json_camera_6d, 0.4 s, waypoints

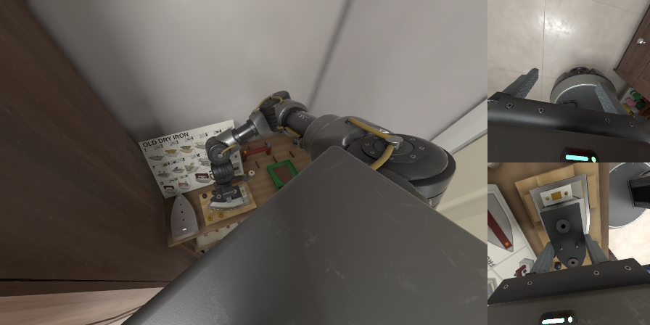R -76 145 782, 0 58 82, 34 77 -54, 58. L -277 960 596, 0 57 82, -32 -78 54, 110. Base. Head -40 55. Camera 1608, 0 -57 -82
{"right": {"position": [-0.076, 0.145, 0.782], "rotation": [0.939, -0.282, 0.198, 0.344, 0.767, -0.541], "gripper": 0.058}, "left": {"position": [-0.277, 0.960, 0.596], "rotation": [-0.948, 0.260, -0.183, -0.318, -0.778, 0.542], "gripper": 0.110}, "base": [0.000, 0.000, 0.000], "head": [-0.697, 0.959]}

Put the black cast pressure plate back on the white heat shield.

{"right": {"position": [-0.076, 0.149, 0.788], "rotation": [0.937, -0.284, 0.205, 0.350, 0.768, -0.537], "gripper": 0.046}, "left": {"position": [-0.277, 0.960, 0.596], "rotation": [-0.948, 0.260, -0.184, -0.318, -0.778, 0.542], "gripper": 0.110}, "base": [0.000, 0.000, 0.000], "head": [-0.693, 0.959]}
